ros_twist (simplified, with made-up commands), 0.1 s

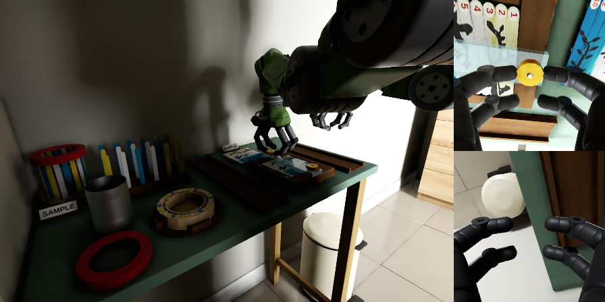R 448 -263 79, 0 0 -100, 24 97 0, 32, tips 19 -24 131, 18 24 131, -18 23 130, -18 -23 130. L 478 -39 35, 1 -9 -100, 99 14 0, 24, tips 19 20 131, 18 -20 131, -18 -19 130, -18 18 131. Base. Camera -18 440 280, 81 -50 -33, -54 -84 -4

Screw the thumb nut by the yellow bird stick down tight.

right_twist: {linear: {x: 0.000, y: 0.000, z: 0.000}, angular: {x: 0.00, y: 0.00, z: 0.00}}
right_gripper: {position: 0.032}
right_thumb: {thumb_x: 0.000, thumb_y: 0.000, thumb_z: 0.000}
right_index: {index_x: 0.000, index_y: 0.000, index_z: 0.000}
right_middle: {middle_x: 0.000, middle_y: 0.000, middle_z: 0.000}
right_ring: {ring_x: 0.000, ring_y: 0.000, ring_z: 0.000}
left_twist: {linear: {x: 0.000, y: 0.000, z: 0.000}, angular: {x: 0.00, y: 0.00, z: 0.00}}
left_gripper: {position: 0.027}
left_thumb: {thumb_x: 0.000, thumb_y: 0.000, thumb_z: 0.000}
left_index: {index_x: 0.000, index_y: 0.000, index_z: 0.000}
left_middle: {middle_x: 0.000, middle_y: 0.018, middle_z: 0.002}
left_ring: {ring_x: 0.000, ring_y: -0.011, ring_z: 0.000}
cmd_vel: {linear: {x: 0.000, y: 0.000}, angular: {z: 0.00}}
